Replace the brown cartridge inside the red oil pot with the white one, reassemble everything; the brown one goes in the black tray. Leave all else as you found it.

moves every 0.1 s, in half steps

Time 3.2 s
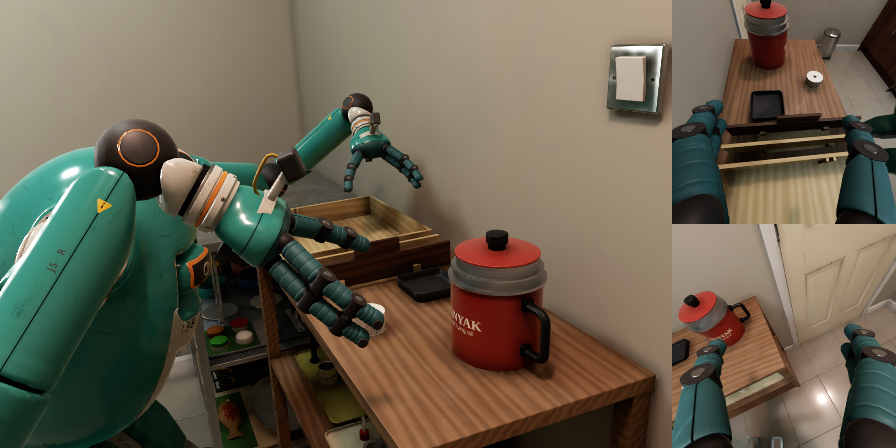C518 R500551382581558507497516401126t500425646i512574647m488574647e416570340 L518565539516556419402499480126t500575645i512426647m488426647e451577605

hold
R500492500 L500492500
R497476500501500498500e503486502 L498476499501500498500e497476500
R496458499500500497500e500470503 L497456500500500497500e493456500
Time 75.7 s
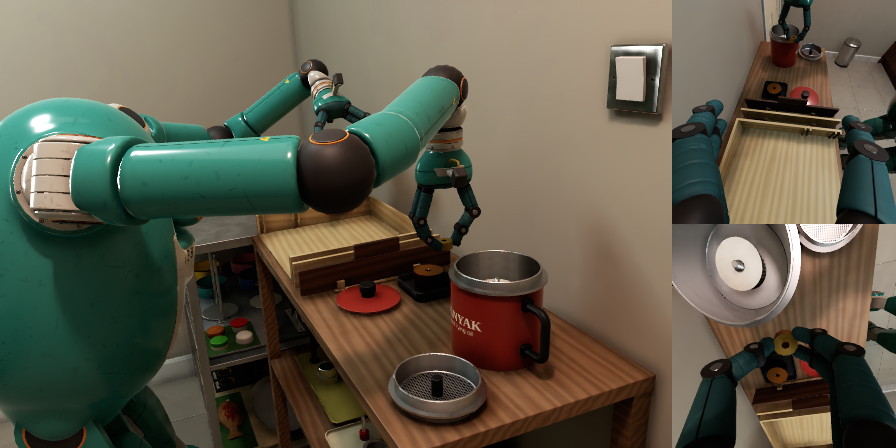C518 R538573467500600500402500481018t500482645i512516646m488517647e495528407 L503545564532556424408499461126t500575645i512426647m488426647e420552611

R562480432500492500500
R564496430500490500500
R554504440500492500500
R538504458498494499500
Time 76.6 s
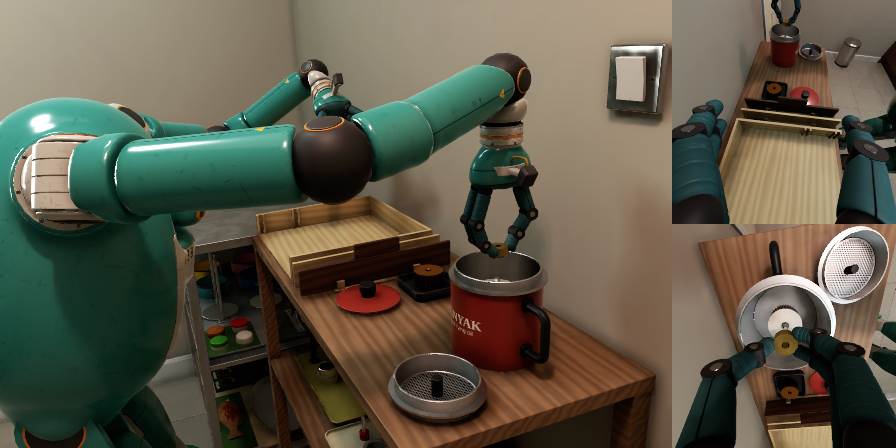C518 R553571450500600500403500474018t500482645i512516646m488517647e495526406 L503545564532556424408499461126t500575645i512426647m488426647e420552611

hold
hold
R499514502
R500528503
R502532501
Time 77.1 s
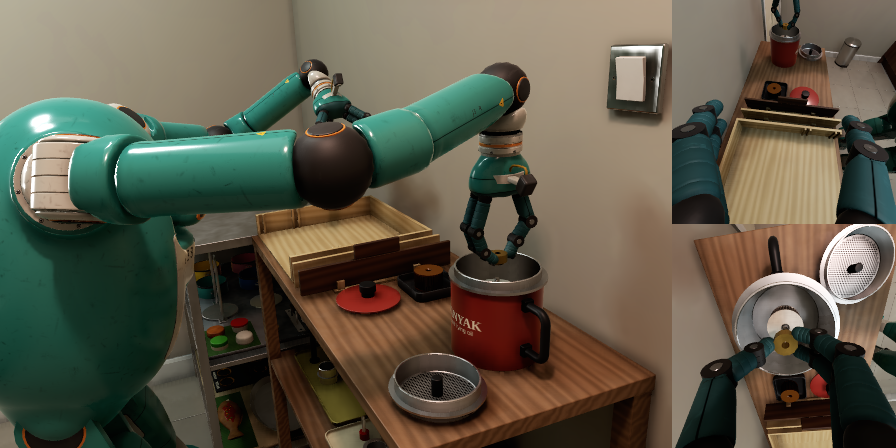C518 R553575451500600500403500474018t500482645i512516646m488517647e495527406 L503545564532556424408499461126t500575645i512426647m488426647e420552611

R500528500
R499522502
R500518500
R500516500
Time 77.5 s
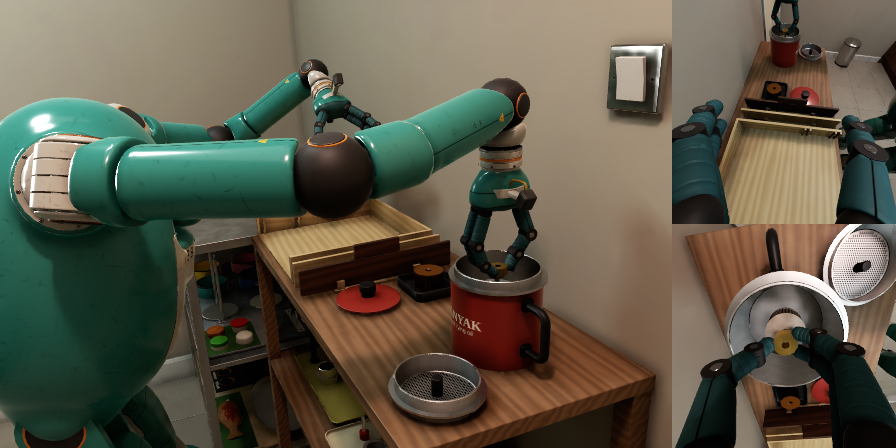C518 R553579451500600500403500474018t500482645i512516646m488517647e495530405 L503545564532556424408499461126t500575645i512426647m488426647e420552611

R500516500
R500516500
R500516500
R500510500
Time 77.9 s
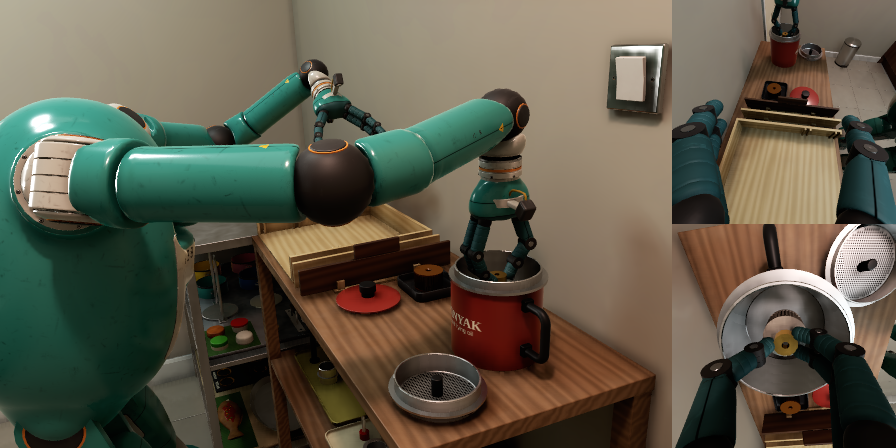C518 R553583451500600500404500474018t500482645i512517646m488517647e495532405 L503545564532556424408499461126t500575645i512426647m488426647e420552611

hold
hold
R501502498500544500500
R501502498500586500500e500500497
R501502498501602498500
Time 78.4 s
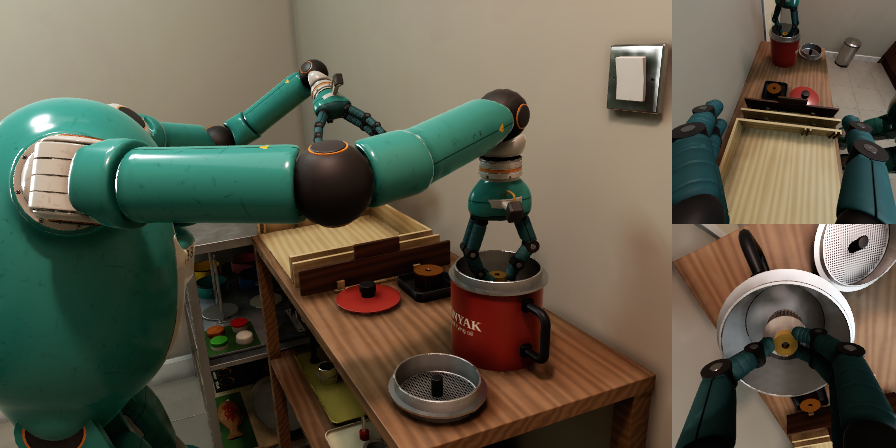C518 R553583451500600500400500505018t500482645i512516646m488517647e495532405 L503545564532556424408499461126t500575645i512426647m488426647e420552611

R501502498501604498500
R500502497500606500500
R500502497500606500500
R500502497500604500500e500498497
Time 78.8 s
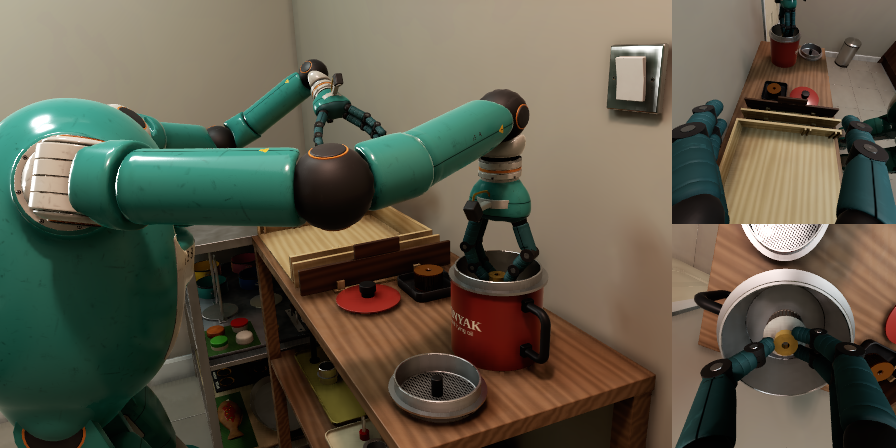C518 R553583450500600500432500574018t500482645i512516646m488517647e495533404 L503545564532556424408499461126t500575645i512426647m488426647e420552611

R500502497500604500500
R500502497500604500500
R498504499500604500500
R498504499500604500500
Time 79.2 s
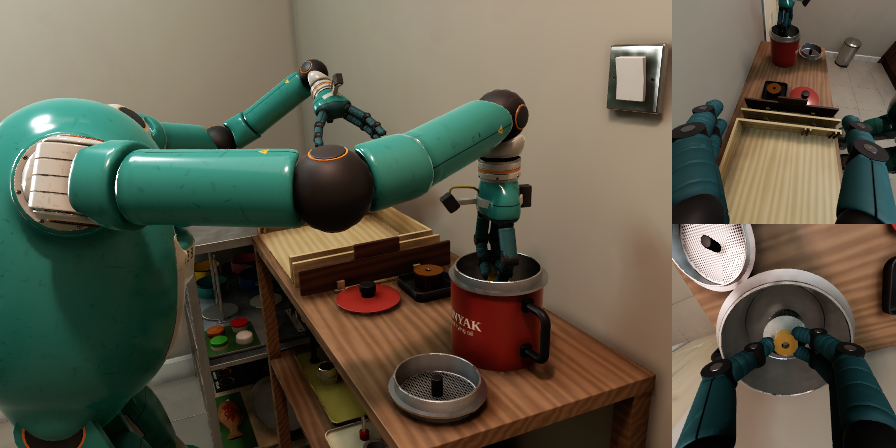C518 R552583450500600500503500600018t500482645i512516646m488517647e494534404 L503545564532556424408499461126t500575645i512426647m488426647e420552611

R498502499500604500500
R498502499500604500500e498500499
R498504499500604500500
R498504499500604500500
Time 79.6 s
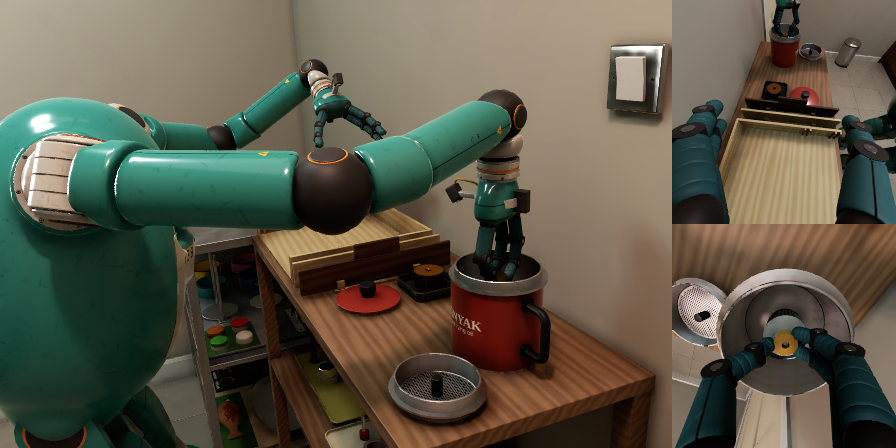C518 R552583451500600500572499569018t500482645i512516646m488517647e494534404 L503545564532556424408499461126t500575645i512426647m488426647e420551611

R500504500500604500500
R500504500499604502500e502502501
R500504500500606500500
R500502500500606500500
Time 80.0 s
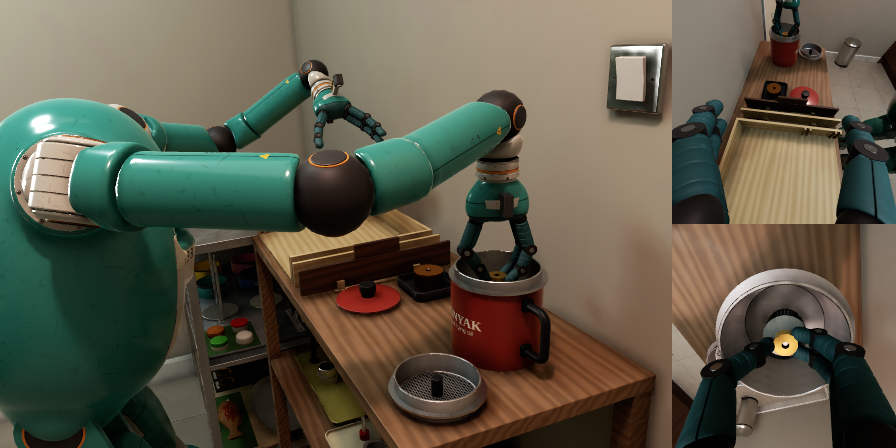C518 R552583451500600500600500498017t500482645i512516646m488517646e494535404 L503545564532556424408499461126t500575645i512426647m488426647e420552611

R500502500500604500500
R500504500500604500500
R500504500500604500500e500502503
R500504500500604500500
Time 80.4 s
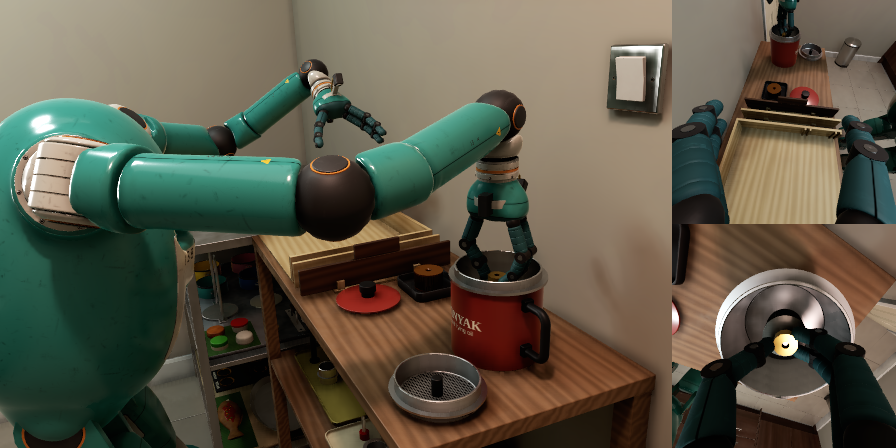C518 R552583451500600500569500428017t500482645i512516646m488517646e495536405 L503545564532556424408499461126t500575645i512426647m488426647e420552611

R500504500500604500500
R502504501502604501500
R502504501502604501500
R500504500500604500500e500504503
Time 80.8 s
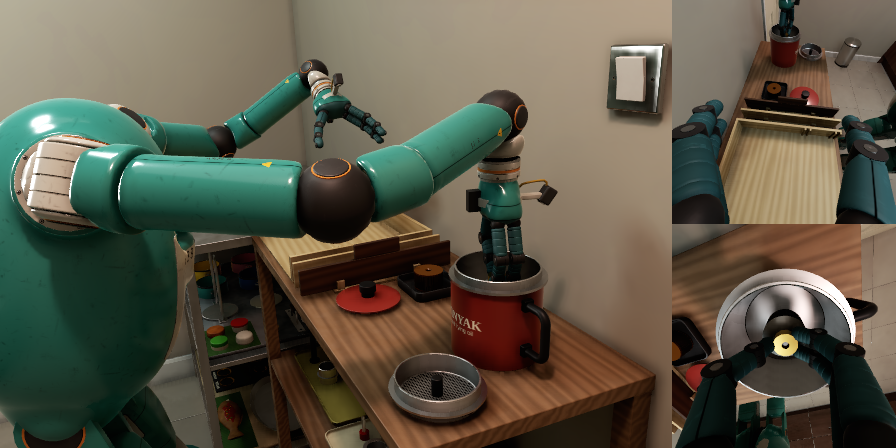C518 R553583451500600500499500400017t500482645i512516646m488517646e495538406 L503545564532556424408499461126t500575645i512426647m488426647e420552611

R500504500500596500500
R500504500500560500500
R500504500500522500500
hold
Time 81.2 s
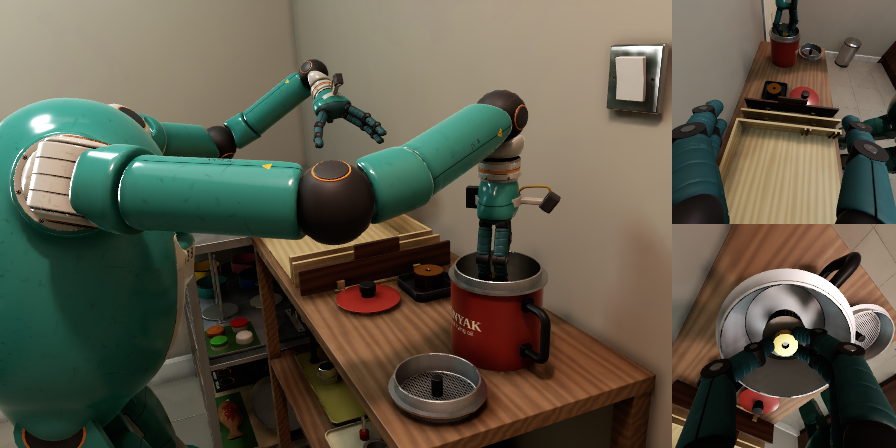C518 R553583451500600500454500411017t500482645i512516646m488517646e495538406 L503545564532556424408499461126t500575645i512426647m488426647e420552611

hold
Rt500514495i500489497m500488496
R500502500t500505499i500496499m500496499
Rt500499500i500501500m500501500
Rt500498500i500502500m500502500
Rt500497500i500503500m500503500
Rt500497500i500504500m500504500
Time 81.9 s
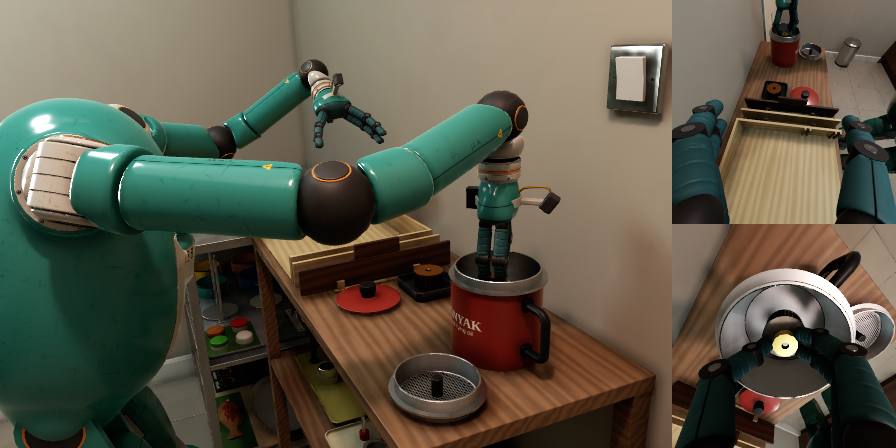C518 R553583451500600500454500411023t500479645i512519647m488519647e495538406 L503545564532556424408499461126t500575645i512426647m488426647e420552611

hold
Ri500503500
Rt500499500
Rt500499500
hold
R500500503
R500498503500494500500
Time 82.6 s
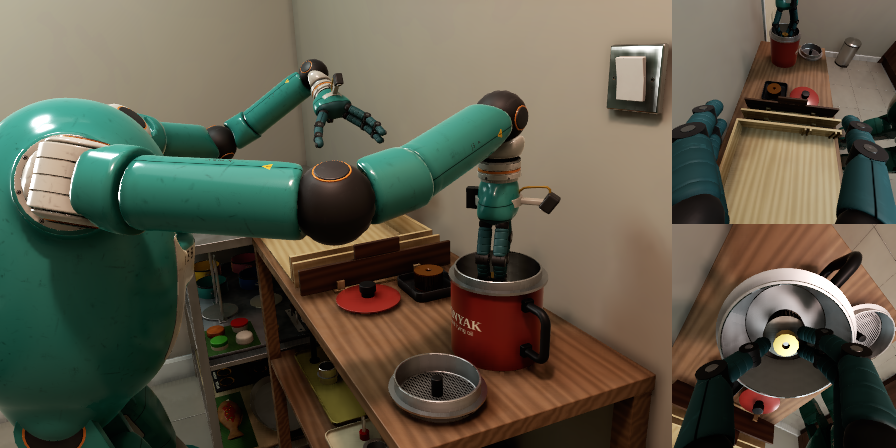C518 R553583451500600500455500411029t500476646i512523647m488523647e495538406 L503545564532556424408499461126t500575645i512426647m488426647e420552611

R500498503500456500500
R499500502500416500500
R497500500500396500500
R498500499499392502500e501490496
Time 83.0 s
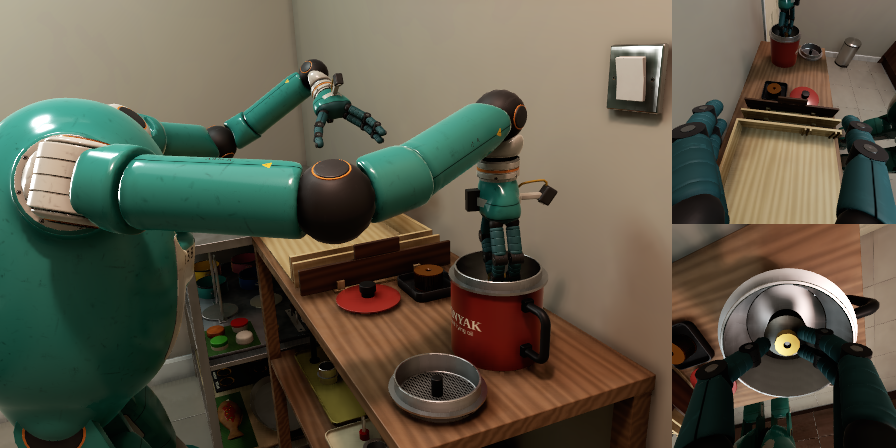C518 R553583452500600500515500401029t500476646i512523647m488523647e495538406 L503545564532556424408499461126t500575645i512426647m488426647e420552611

R498500499499394502500
R498502499500394500500
R498500499500392500500
R498500499500392500500
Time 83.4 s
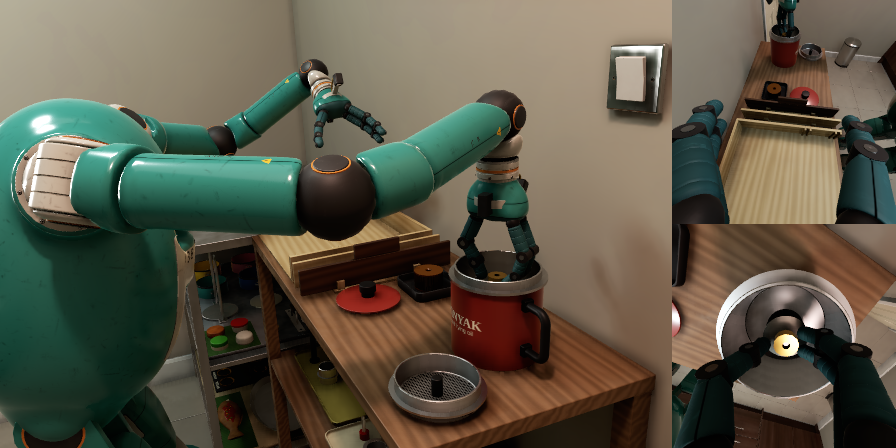C518 R552583451500600500581500442029t500476646i512523647m488523647e495536405 L503545564532556424408499461126t500575645i512426647m488426647e420552611

R498500499500394500500e498490496
R500500497500394500500
R500500497500392500500
R501504498499392502500
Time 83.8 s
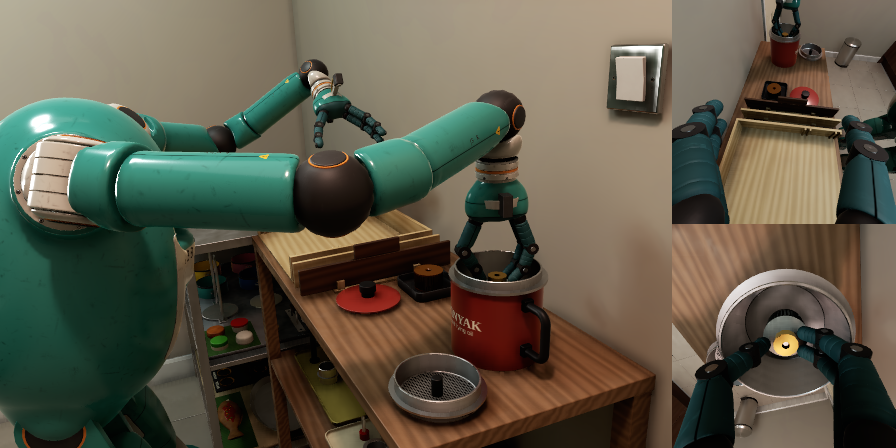C518 R552583451500600500598500518029t500476646i512523647m488523647e494535404 L503545564532556424408499461126t500575645i512426647m488426647e420552611

R501500498499394502500
R501498498500394500500
R501500498500392500500
R501500498500392500500e503490500
